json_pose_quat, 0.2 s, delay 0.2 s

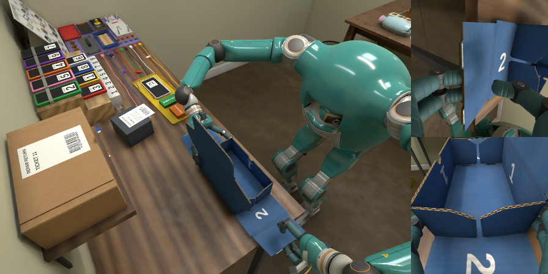R 589 -79 43, 1 89 -45, 100 -1 0, 126, tips 0 -77 144, 12 74 146, -12 74 145. L 592 262 26, -1 -74 -68, -2 -68 74, 27, tips 0 22 129, 12 -22 130, -12 -22 130. Base. Camera 905 373 739, -35 -57 -75, -84 54 -2
{"right": {"position": [0.589, -0.079, 0.043], "rotation": [0.369, -0.605, -0.599, -0.372], "gripper": 0.126, "thumb": [0.000, -0.077, 0.144], "index": [0.012, 0.074, 0.146], "middle": [-0.012, 0.074, 0.145]}, "left": {"position": [0.592, 0.262, 0.026], "rotation": [0.401, 0.916, -0.011, -0.003], "gripper": 0.027, "thumb": [0.000, 0.022, 0.129], "index": [0.012, -0.022, 0.130], "middle": [-0.012, -0.022, 0.130]}, "base": [0.000, 0.000, 0.000]}

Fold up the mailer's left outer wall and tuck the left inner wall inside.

{"right": {"position": [0.588, -0.078, 0.038], "rotation": [0.367, -0.606, -0.601, -0.370], "gripper": 0.119, "thumb": [0.000, -0.054, 0.150], "index": [0.012, 0.054, 0.151], "middle": [-0.012, 0.060, 0.149]}, "left": {"position": [0.592, 0.255, 0.056], "rotation": [0.514, 0.858, -0.009, -0.004], "thumb": [0.000, 0.023, 0.129], "middle": [-0.012, -0.021, 0.131]}}
